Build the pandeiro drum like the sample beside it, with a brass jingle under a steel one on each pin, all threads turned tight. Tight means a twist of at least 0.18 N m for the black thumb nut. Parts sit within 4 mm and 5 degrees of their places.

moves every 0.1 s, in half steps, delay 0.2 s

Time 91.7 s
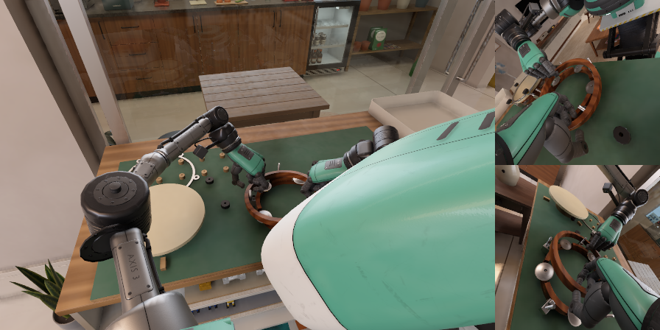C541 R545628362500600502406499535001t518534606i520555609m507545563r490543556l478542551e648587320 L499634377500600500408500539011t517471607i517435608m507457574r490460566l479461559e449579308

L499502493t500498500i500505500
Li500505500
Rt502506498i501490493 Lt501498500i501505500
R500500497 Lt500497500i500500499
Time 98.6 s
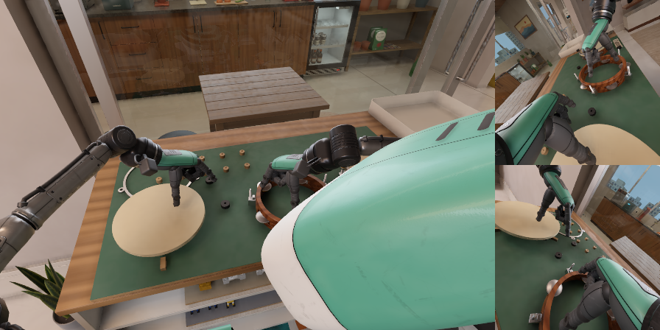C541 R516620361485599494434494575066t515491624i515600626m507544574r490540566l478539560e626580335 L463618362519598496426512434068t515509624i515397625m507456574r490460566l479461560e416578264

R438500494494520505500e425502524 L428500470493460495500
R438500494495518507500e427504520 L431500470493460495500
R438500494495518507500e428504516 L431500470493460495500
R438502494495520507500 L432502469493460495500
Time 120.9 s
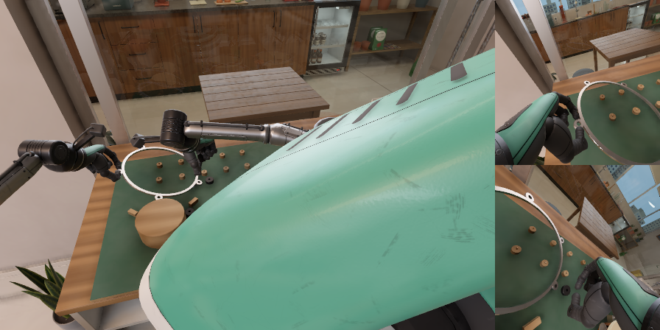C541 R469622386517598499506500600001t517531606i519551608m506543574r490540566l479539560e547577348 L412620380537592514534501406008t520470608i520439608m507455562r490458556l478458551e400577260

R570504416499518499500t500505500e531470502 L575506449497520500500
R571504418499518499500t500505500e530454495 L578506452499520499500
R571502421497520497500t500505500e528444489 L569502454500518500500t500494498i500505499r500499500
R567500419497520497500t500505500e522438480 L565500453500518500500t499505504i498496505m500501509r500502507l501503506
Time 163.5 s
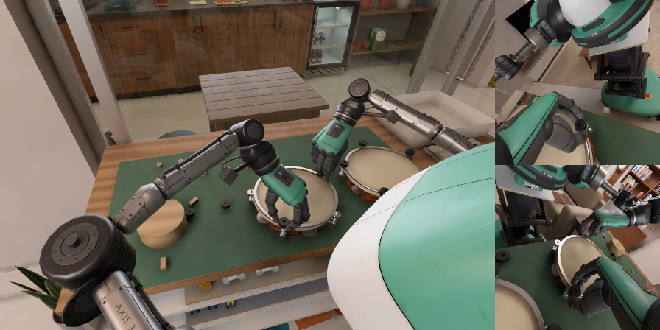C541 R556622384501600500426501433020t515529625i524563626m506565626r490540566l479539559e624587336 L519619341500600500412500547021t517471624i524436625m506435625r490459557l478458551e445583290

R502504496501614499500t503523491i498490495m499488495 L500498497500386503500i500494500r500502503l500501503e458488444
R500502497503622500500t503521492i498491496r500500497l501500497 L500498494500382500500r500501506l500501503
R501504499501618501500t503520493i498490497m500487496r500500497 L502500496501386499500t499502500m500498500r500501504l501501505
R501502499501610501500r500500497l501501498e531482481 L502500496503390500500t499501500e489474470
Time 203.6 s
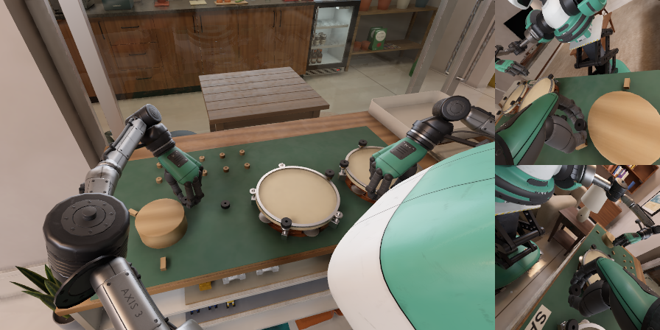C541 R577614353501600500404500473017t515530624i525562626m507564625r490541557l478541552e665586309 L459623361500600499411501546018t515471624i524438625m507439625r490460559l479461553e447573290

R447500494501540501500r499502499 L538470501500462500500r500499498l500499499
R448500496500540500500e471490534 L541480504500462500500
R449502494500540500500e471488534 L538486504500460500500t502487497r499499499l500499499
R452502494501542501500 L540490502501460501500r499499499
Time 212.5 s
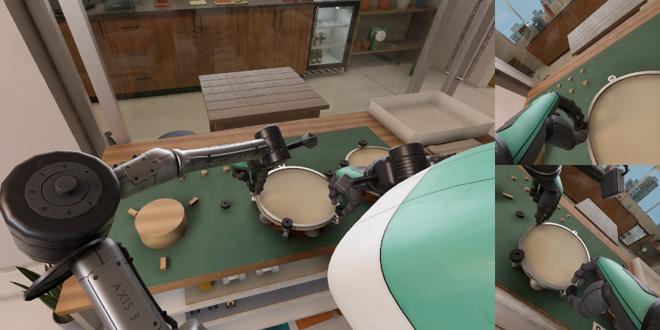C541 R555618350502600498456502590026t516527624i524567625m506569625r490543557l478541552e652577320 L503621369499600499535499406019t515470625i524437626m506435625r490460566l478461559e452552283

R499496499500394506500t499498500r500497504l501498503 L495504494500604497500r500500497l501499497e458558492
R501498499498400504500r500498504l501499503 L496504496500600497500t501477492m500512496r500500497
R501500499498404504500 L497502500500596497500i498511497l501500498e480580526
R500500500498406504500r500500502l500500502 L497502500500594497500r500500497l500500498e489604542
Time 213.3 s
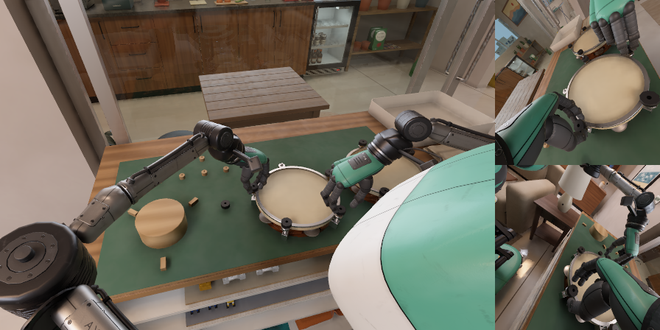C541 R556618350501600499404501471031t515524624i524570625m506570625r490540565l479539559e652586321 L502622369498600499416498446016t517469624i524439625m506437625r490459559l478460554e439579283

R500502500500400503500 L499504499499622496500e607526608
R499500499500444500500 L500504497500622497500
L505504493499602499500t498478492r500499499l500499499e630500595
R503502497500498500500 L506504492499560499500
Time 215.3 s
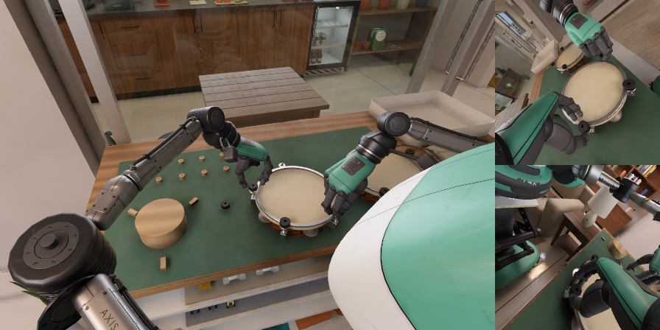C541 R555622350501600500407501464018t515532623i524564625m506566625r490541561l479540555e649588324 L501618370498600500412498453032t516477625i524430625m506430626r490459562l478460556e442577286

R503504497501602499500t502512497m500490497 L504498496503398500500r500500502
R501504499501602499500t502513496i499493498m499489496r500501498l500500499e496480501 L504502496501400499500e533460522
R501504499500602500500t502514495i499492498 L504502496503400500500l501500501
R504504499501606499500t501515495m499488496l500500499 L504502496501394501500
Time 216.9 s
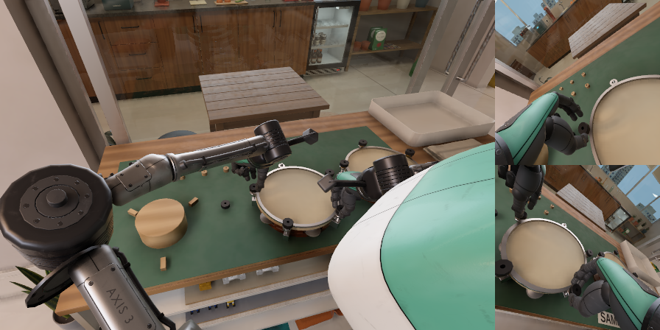C541 R554622350500600501499499600017t516532623i524563625m506565625r490543556l478542552e641574327 L502618370499600501541501409032t515477625i524430625m506430626r490460566l479461559e450557285

R502484496t500499500i500502500m500501500 L502520490t500489500i500511500m500511500
R502478496499478499500t500498500i500502500m500502500 L502526493t500494499i499503500m500503499
R502484496497434500500t500498500i500502500m500502500 L502518496t500499500i500501500m500501500
R504494496496398501500t500495500i500504500m500504500r500499502l500500501 L502512496499520499500t500494498i499503499m500505498
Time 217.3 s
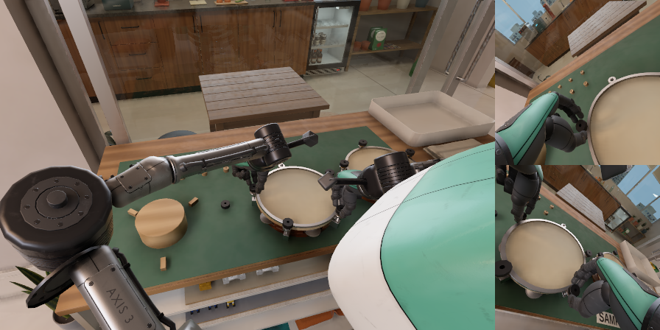C541 R554619350501600500494500600021t516530624i524565625m506566625r490543556l478542552e642573326 L502621369500600500541500409020t515470625i524437626m506435626r490460566l479461559e450558285

R506498498497386503500t499495500i500504500r500500504l501497503e572542455 L500504497499562499500t501486496i499510498m500510497r500500497l500500498
R503498497500386503500r500499504l501499503 L497502497499596499500t502479493i498512497m500512496e457546479
R500496497500392503500r500497504l501498505 L496502496500604497500t501483495i499508498m500510497l500500497
R501498499498396504500t499499501r500498504 L497502497501602499500t501481494i499509497m499511496r500500497
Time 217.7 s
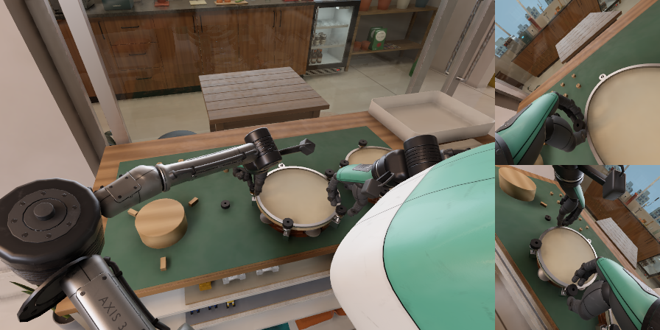C541 R555618350502600499429502571030t516525624i524569625m506570625r490542560l478540554e657580316 L503622369500600498506498400017t516469624i524438625m506436625r490459564l479461558e444562281

R501500499498400504500r500499505l500499504 L496502498501598499500t501479492i499510496m499511495l501499498
R500500500498402504500l500500502 L496502501500596497500t501478492m499512495r500500497l501499498
R499500499497400503500l500500502 L496500501500600497500t501477492r500500497l500499498e515586556
R500500500499392501500r500500501 L496500501500606497500t500478492m500511496l500500498
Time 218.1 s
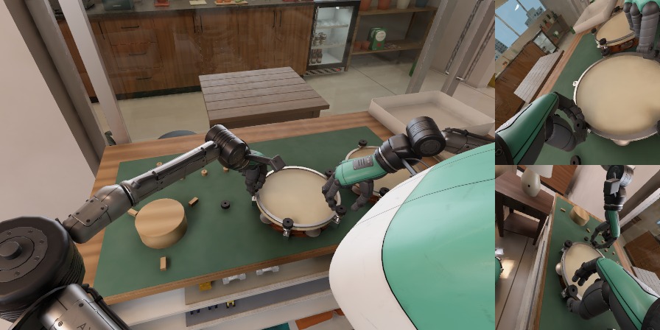C541 R556618350501600500401501517031t515524625i524570625m506570625r490540564l478539558e659583315 L502622369499600499448499414016t517469624i524439625m506437625r491460561l479460555e438569277

R500500500499386501500e411516568 L496502498499612496500r499500497l500500498
R499500499499382501500l501500500 L496500498500618497500
R499500499499396501500 L497502497500620497500
R497502497499438501500 L499502496499622499500m499512495r500499499l500499499e629508612
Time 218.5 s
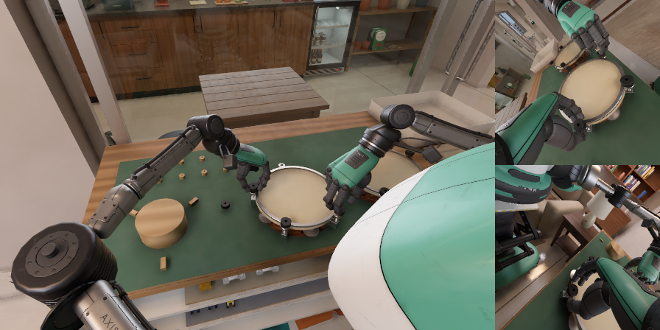C541 R556618351501600500422500437031t515524625i524570625m506570625r490540566l478539560e645587327 L501622370499600500402499481016t517468624i525438625m506436626r490460558l479460553e443583289

R500500497500478500500 L505502490497606500500
L506500489497564500500
Lt499479493i497511497r500499499l500499499
R499502496
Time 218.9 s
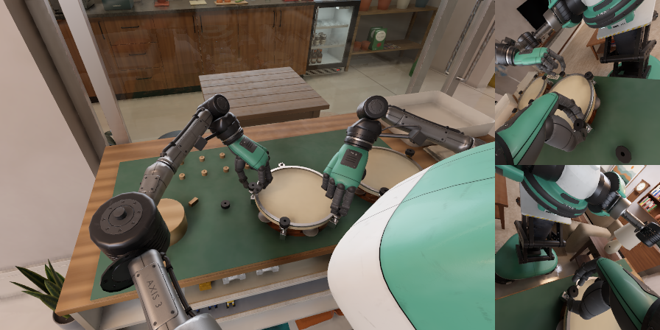C541 R555618351500600499442499418031t515524625i524570625m506570625r490540566l479539560e638588330 L500622370501600500410501544016t517468624i525438625m506436626r490459557l478459552e456583300

Lt498484495i498508498m500510496r500499499
Lt499485495m500509496r500498499
Li499507497
Li499507498
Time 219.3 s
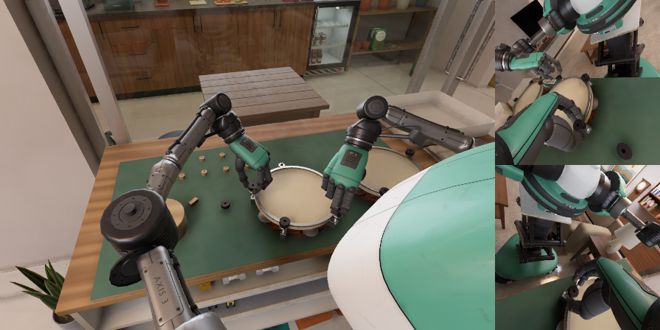C541 R555618350500600499442500419031t515524625i524570625m506570625r490540566l479539559e638588330 L500622370501600499412501548017t515469624i524438625m506436625r490457556l478458551e459583302

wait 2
R499516496t500506500i500496500m500496500 Lt500491497i499504498m500505498
R496528496503500500500i500490500m500490500 L508498491t500498500i500501500m500501500
R496524496t500506500i500490500m500490500 L508486491t500501500i500499500m500499500
R500510497501508501500t500505500i500495500m500501500e485504508 L505474490501496501500t500501500i500498500m500499500
R501506499501546501500t500502499i500499500m500498499e518500490 L503476495503456503500t500502499i500498499m500498499e495492494
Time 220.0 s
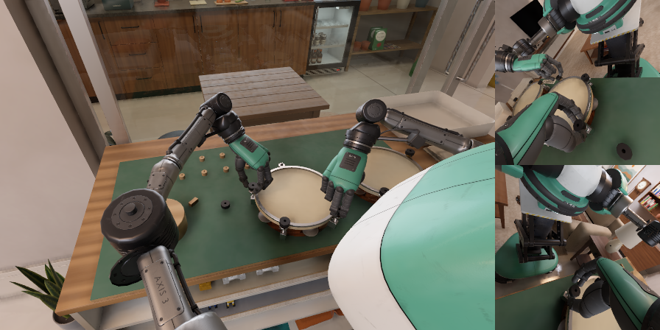C541 R555621350500600500442500419024t515528625i524566625m506568626r490540566l479539559e638589330 L500622370501600499412501548018t515470624i524438625m506436626r490457556l478458551e459583303

R503506497501590499500t501510497i499496499m500494498r500500499l500500499 L504490496503412503500t500503500i500496500m500497500r500501501l500500501e452496465
R502504496501616499500t502517494i498491497m500488496r500500497l500500497 L500496497504384502500t500506500i500494500m500495500r500502504l501502503e434498447
R502502496501620501500t502521492i497488495m500486494 L499500496503380500500l501503504
R501502499501618501500m499486494r500500497 L502500496501382499500m501498500r500502506l500501503e456488451
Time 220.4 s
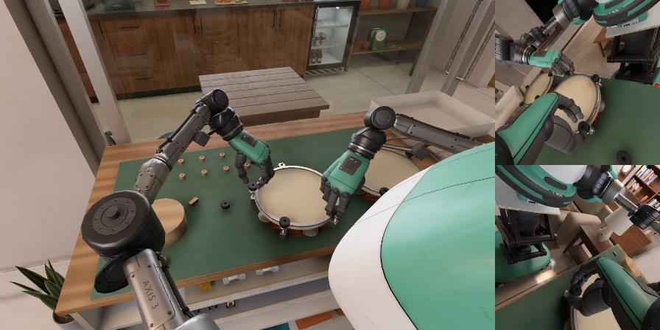C541 R555622350501600500415501447017t515532624i524562626m506566626r490540565l479539559e650587324 L501618370499600500401499511024t515472624i524434625m506433625r490457556l478458551e448580293

R503502500501614501500t502519493i498490496r500500497l501501497 L504502496501388499500r500500504l500501502
R503500500501608501500 L503500495503392500500r500500504l500500502
R503500497501604501500r500500497 L505500493503398500500r500500503e502464490
R502502496501602499500r500500497l500500498e475480523 L505500493501398499500l500500502e517458507
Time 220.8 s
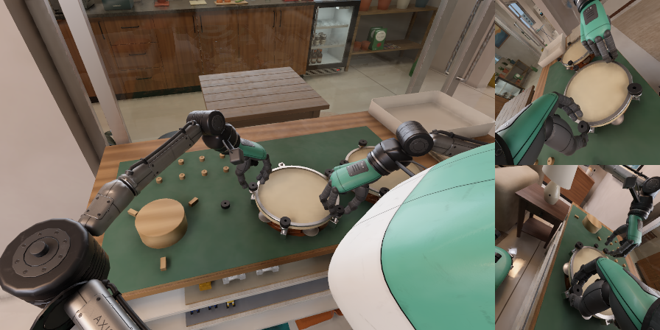C541 R554622350501600500401501515015t515533624i524561625m506565625r490540562l479539556e658585316 L501618370499600500417499444032t515476624i524430625m506430626r490459562l478460555e439577282

R500502497500604500500 L506500495501398499500r500500502e530456522
R500500497500606500500r500501498l500500498 L506500495501394499500r500500502l500500502
R502502496500612500500e414472563 L506504495500388500500
R502500496501608499500 L506500498500394500500
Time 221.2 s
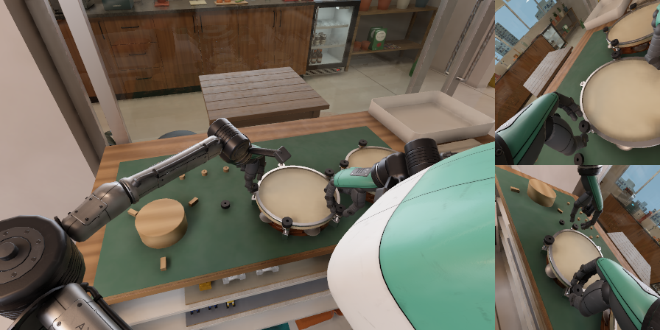C541 R554622350499600500442499582015t515533623i524561625m505565625r490540558l479540553e654580319 L502618370500600501483501402032t515477624i524430625m507430626r490459565l478460557e441565279

R502500496501570499500r499501499l500501499 L504500496501430501500l501501501
R500500494500528497500
Rt501515495i498492498m501488496r500501499
Rt501517494i498491497m500487495r500501499l500501499
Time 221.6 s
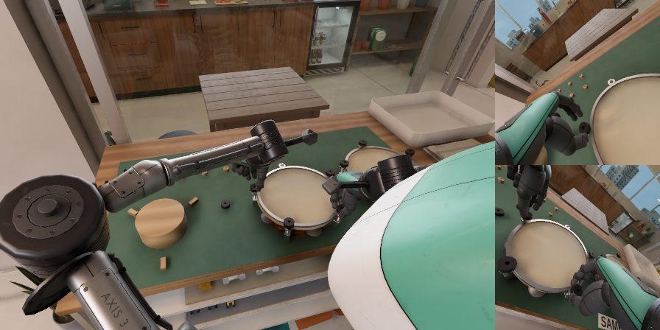C541 R554622350499600501497499600015t515533623i524560625m505565625r490541557l479541552e642575327 L502618370500600502541502409032t515477624i524430625m507430626r490459566l479461559e449560285

Rt501518494i498490497
Rm500486494r500501499 L502500496
hold
R500500494499500501500 L502500493
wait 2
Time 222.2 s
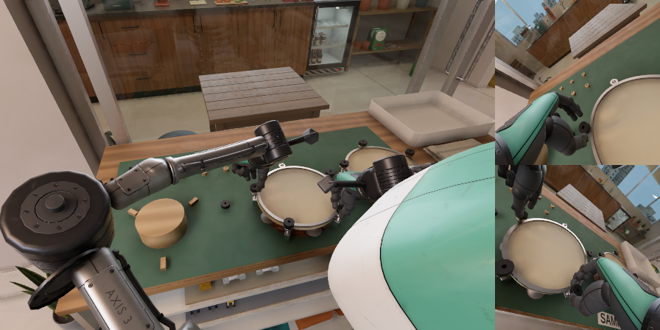C541 R554622350501600501498499600015t515533624i524560625m507565626r490543556l478542551e641575327 L502618370499600501541501409032t515477624i524430625m507430626r490459567l479461559e449560285

hold
Rt501514496i498493498m499490497 L503514495499500499500t500497500i500503500m500504500
R500496494t500504499i500498499m500497499 L505528490497500497500t500492500i500508500m500509500
R500486494t500499500i500501500m500501500 L503526492t500499500i500501500m500501499
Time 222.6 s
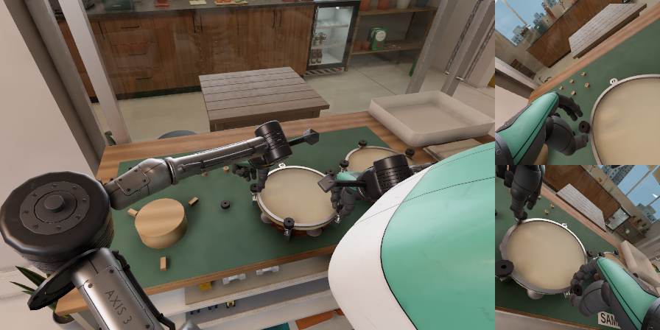C541 R554622350500600501499499600015t515533624i524561625m506565626r490543556l478542551e641575327 L503619369500600501541501409031t515476624i524431625m507431626r490459567l479461559e449560285

R500474494500492500500t500499500i500501500 L502512493499506499500t500492498i499503499m500504498r500500498l500499499
R500476494499452501500t500498500i500502500m500502500 L502504496500546500500t501486496i499505498m499507497r500500497l500500498e485524498
R502488493497412500500t500497500i500503500m500502500 L499500496500588500500t502479493i499510497m499511496l501500497
R504498496499392501500t500493500i500507500m500505500r500499502l500499501e572540455 L497500497500606500500r500500497l501500497
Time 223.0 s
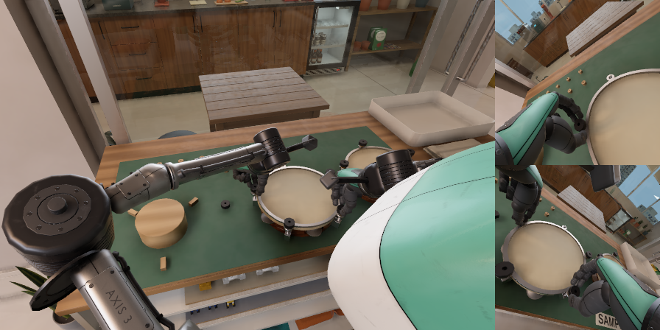C541 R554618350500600500487500599018t515531624i524562625m506567626r490543556l478542551e644575325 L503622369501600499531499405019t516469623i523435625m506435624r490459565l479461558e447562284

R504500499499394501500i499507500m500503499r500498506l501498505 L496500498500604497500i499509497m500510496r499500497
R504498499498398504500r500498505l500498504 L496500498500600497500t500483494l500500498e486548505
R503498497498400504500t500498500l501499506 L497500500502598496500i499509498r500500497l500500498e500558527
R503498500498400504500r500498503 L497498500503598497500l500500498e511576546
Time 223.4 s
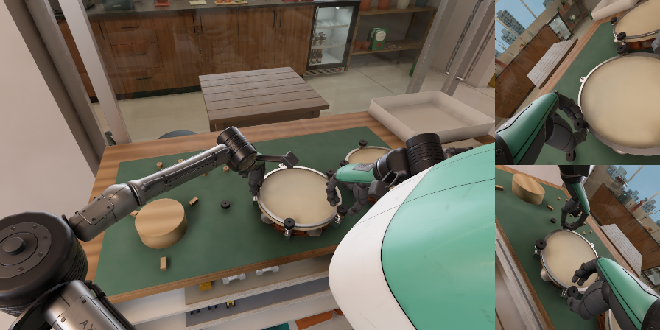C541 R555618350501600500431501572030t515525624i524569625m506571625r490541559l478540553e656579317 L502622369500600499469499405017t517468623i524436624m506436624r490459562l479461555e439569278

R503502500500396503500r500498503l501500504 L496500501500604497500
R500498500500388503500r500499503l500500502 L494500500500612497500r500499497l500499498
R500500497497382503500 L496500498500618497500
R499500499497380503500r500501501e409522573 L497500497500620497500
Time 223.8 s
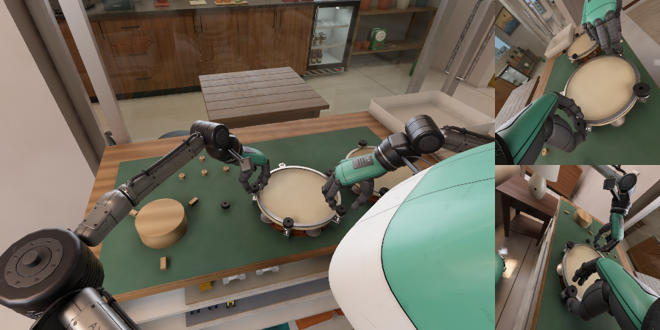C541 R556618350501600500401501510032t515524624i523570625m506571625r490539564l479539558e659584316 L501622370500600499415499448017t517468623i524436625m506436624r490460559l479461553e438580281

R499500499500380503500r500501501 L499502496499620499500t499483494i498509497r499499498l500499499
R499500499500386503500 L500502494499614499500e634498603
R499500499499424501500r500501501 L503500489499578499500
hold
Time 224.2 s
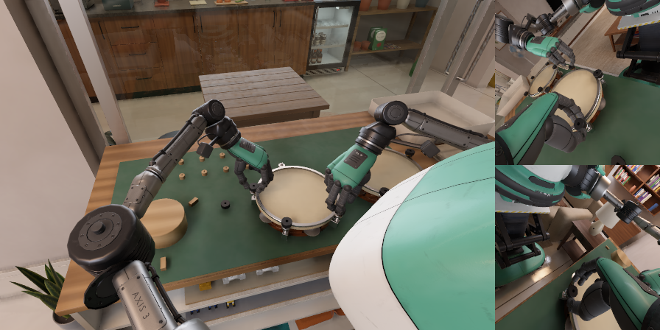C541 R556618351499600500432499427032t515524624i523570625m506571625r490540565l479539559e642588328 L501622370501600500406501535017t516468623i524436625m506435624r490458556l478459551e455584300

L503500489500508503500
R500500494501500499500
hold
Lt499487496i499507498m500509497r500499499l500499500
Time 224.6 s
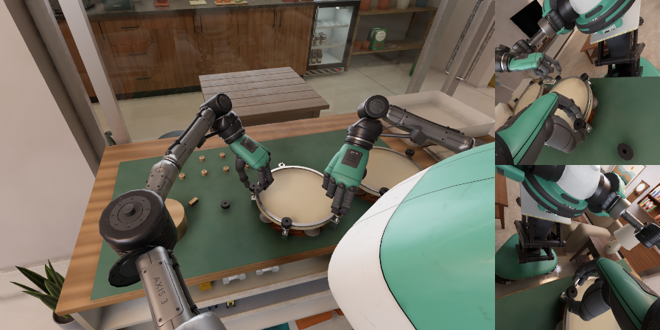C541 R555618351500600499442499418032t515524624i523570625m506571625r490540566l479539559e638588330 L501622370501600500412501548017t516467623i523436625m506435625r490458556l478459551e459583302

R500502497t500502500i500498500m500498500 Lt499493498i499504499m500506498
R500516497503500500500t500507500i500492500m500492500 Lt500497499i500502499m500502499r500499500l501500500
R500530497t500503500i500496500m500497500e481510509 L503498489t501500500i500499500m500500499r500501500l500501500
R499526496501500499500t500506499i500497499m500498499r500500499 L503486489t501501500i500499500m500499500
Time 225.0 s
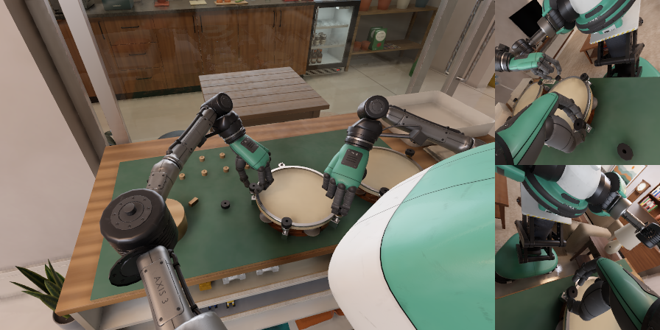C541 R555619351500600500443500418027t515526624i524568625m506568625r490540566l479539559e638589330 L501622370500600499412501548019t515468623i523436625m506435625r490457556l478458551e459583302

Rt500506499i500498499m500498499r500500497l500500498 L505474490500494500500t500501500i500498500m500499500
R502502496t500507498m500496499 L503476495501454501500t500502500i500498500m500498500
R502500496500508500500t501508498i499497499r500500497l501500497 L503490495503412503500t500505500i500497500r500501502l501500501
R500502494500548500500t501509498i499496499m500495499r500500497 L502498493501386501500t500506500i500497500m500498500r500501506l502502503e435502448
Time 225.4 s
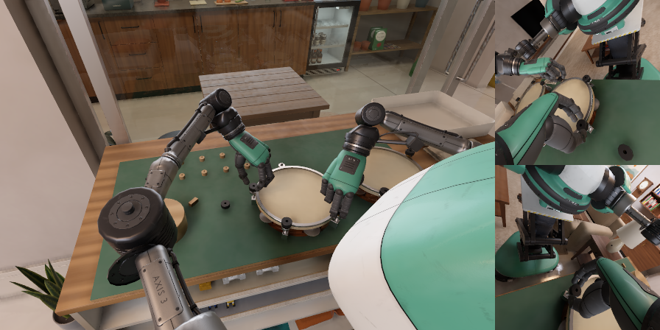C541 R555622351501600500443501418020t515530624i524565625m506566624r490540564l478539558e639589330 L501619370501600499410501544021t516469623i524434625m506433625r490458556l478459551e459582302

R500502494503590500500t501509498m500494498l501501498 L503500495503380500500t500505501m500498500r500500505l501501505
R500502494503612500500t501511497i500496499r499500497l500500498 L505498493503380500500r500500503
R500502494501614501500t502512497i500495499m499494498l500500498e553492461 L506498492501384499500r500500502l500500502e471476459
R500502497501612501500t502513497i499494499m499492498r500501498l500500498 L505500493501388499500t500501500r500500502l500500502
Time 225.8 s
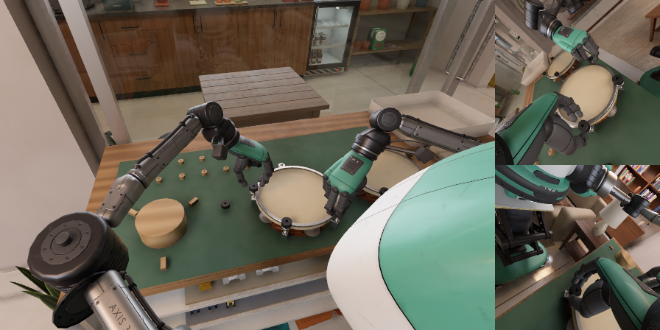C541 R555622350501600501410501456018t515531623i523563624m507566625r490540560l479540555e650588324 L501618370498600500408499460031t515476624i524431625m506430625r490459561l479460555e441580285

R500502497501608501500t502514496 L503500495501392499500r500500502
R500504497501606501500t502515495i499493498m500490497r500501499l500501499 L506502495501394499500r500500502l500500502
R499504499500606500500t502516495i499492498m500489496r499501499l500501499 L506502495500396500500i500499500r500500502e532464530
R499504499500608500500t502517495i499491498 L507502496501394501500r500500502l500500502e547460547
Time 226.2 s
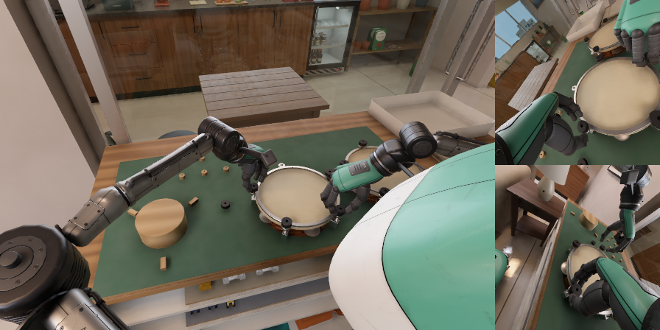C541 R555622350500600501404500529017t515532623i524563625m506566625r490541559l479540553e659585315 L502618369500600500461500408032t515477624i524430625m506430625r490459563l478460557e438572278

R499504499501610499500t502518494m499488496r500501499l500501499 L506500498501390501500r500500502e563460562
R499504499501614499500t502519493i498490497r500501498e431476558 L506502498501400501500l501500501
R500504500501618499500 L503500497500438503500
R500504500501608499500e400476565 L502502496499476501500
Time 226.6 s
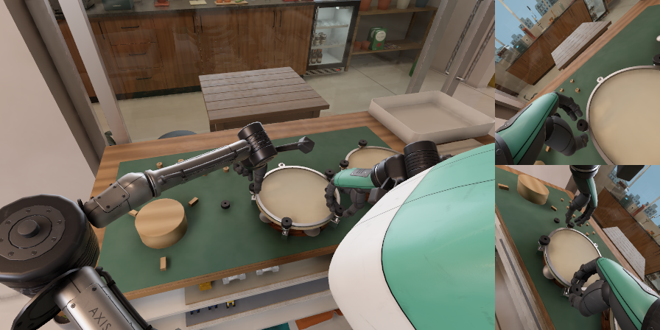C541 R554622350500600501442499581016t515532624i524562625m506565625r490542558l478541552e657582317 L503618369500600501524501403032t515477624i524430625m506430625r490459566l478461559e443565282

R501504499500568497500
hold
hold
hold
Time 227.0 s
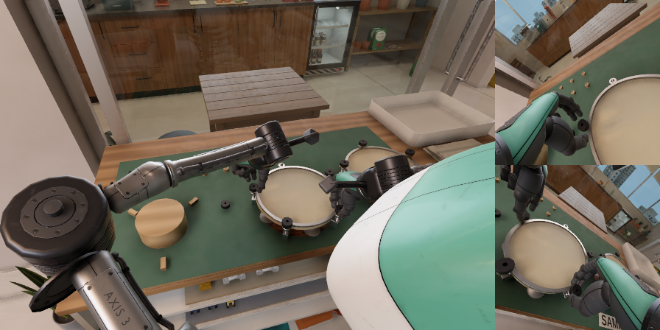C541 R554622350500600501498499600016t515532624i524562625m506564625r490543556l478542552e642576327 L503618369500600501541501409032t515477624i524430625m506430625r490459566l479461559e448562286

hold
R502502496t501513496i499494498m500493497 L500518500t500497500i500502500m500503500
R502500496t500503499i500499499m500498499 L500532503497500500500t500492500i500508500m500509500
R502488496t500499500i500501500m500501500 L500528503t500489500i500510500m500511500
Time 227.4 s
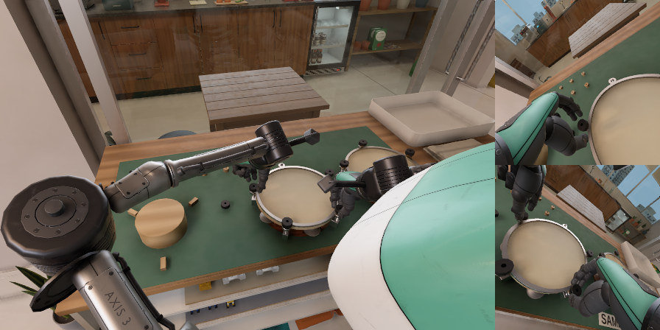C541 R554622350500600501498499600016t516532624i524562625m506564625r490543556l478542552e641576327 L503619369500600501541501409032t515476624i524430625m506430625r490459566l479461559e448562286

R502478496499492499500t500499500i500501500m500501500 L501512499t499500500i500498500m500499500
R503478495497454500500t500499500i500502500m500502500 Lt500496498i499498499m500500498r500500498l500500499
R503490495494412500500t500498500i500503500m500503500r500500501e569530463 L502502493500508500500t501487495i499501499m500503497r500500497l500500497
R506498498494388500500t500494500i500506500m500504500r500499504l501498503e575538455 L500502497500544500500t502482494i499507498m500508496
